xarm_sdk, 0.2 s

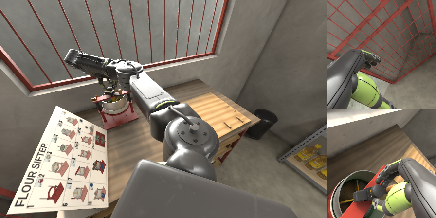R 541 -568 255, 1 -1 -100, -47 -88 0, 27, tips 13 24 124, 24 67 125, 6 66 125, -10 43 56, -22 42 51. L 374 344 416, 1 0 -100, -98 -17 -1, 96, tips 15 12 123, 21 -106 124, 4 -106 125, -13 -107 122, -28 -104 102. Base. Head -72 42. Camera 49 -80 640, 23 -71 -67, -95 -31 0
right.set_servo_cartesian([541.2, -568.0, 255.1, 179.9, -1.0, -28.1])
right.set_gripper_position(241)
right.move_thumb(13.0, 23.9, 124.4)
right.move_index(24.0, 66.8, 125.3)
right.move_middle(6.1, 65.6, 125.1)
right.move_ring(-9.6, 42.6, 55.9)
right.move_little(-21.8, 41.8, 51.1)
left.set_servo_cartesian([373.7, 343.9, 415.9, -179.3, -0.2, -79.9])
left.set_gripper_position(850)
left.move_thumb(15.0, 12.0, 123.1)
left.move_index(21.1, -105.7, 124.2)
left.move_middle(4.0, -106.2, 125.3)
left.move_ring(-12.5, -106.9, 121.5)
left.move_little(-28.1, -104.4, 102.2)
base.move(0.0, 0.0, 0.0)
head.move(-72.0, 42.0)

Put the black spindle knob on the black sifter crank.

right.set_servo_cartesian([541.4, -568.1, 254.4, 179.5, -0.5, -23.3])
right.set_gripper_position(328)
right.move_thumb(14.5, 19.7, 124.5)
right.move_index(24.1, 72.0, 125.3)
right.move_middle(6.1, 72.7, 125.2)
right.move_ring(-9.6, 40.4, 62.2)
right.move_little(-21.3, 39.7, 54.8)
left.set_servo_cartesian([374.5, 343.9, 415.7, -179.4, -0.2, -79.9])
head.move(-71.8, 42.0)
